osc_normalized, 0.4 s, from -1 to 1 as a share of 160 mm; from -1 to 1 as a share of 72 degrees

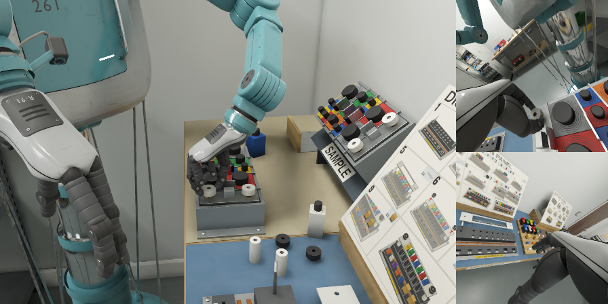R 508 -253 272, 0 0 -100, 100 0 0, 96, tips 15 -12 123, 21 106 124, 4 106 125. L 357 92 87, 0 0 -100, 42 91 0, 11, tips 16 -29 124, 15 -66 125, 7 -45 62. Base. Camera 814 -390 512, -57 68 -46, 77 64 -1

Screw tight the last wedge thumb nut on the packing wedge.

[0.000, 0.000, 0.000, 0.000, 0.000, 0.000, -1.00, 0.000, 0.000, 0.000, 0.000, 0.000, 0.000, 0.000, 0.000, 0.000, -0.002, -0.001, -0.002, -0.002, -0.002, -0.426, 1.00, -0.003, 0.014, 0.006, -0.004, -0.015, 0.010, 0.000, 0.000, 0.000, 0.000, 0.000, 0.000]
